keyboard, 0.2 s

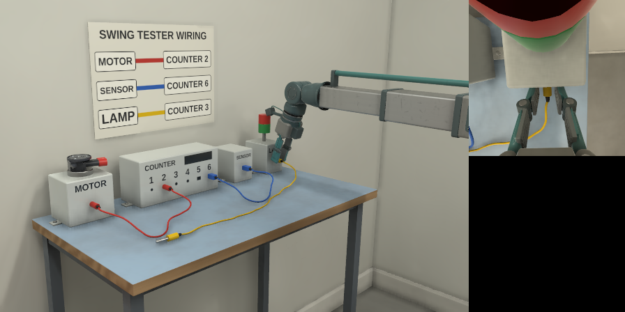R 148 368 1545, -23 94 24, 72 0 69, 25. Base. Camera 426, 0 23 97, 100 0 0

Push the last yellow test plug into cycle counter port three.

> d1 r3 s2
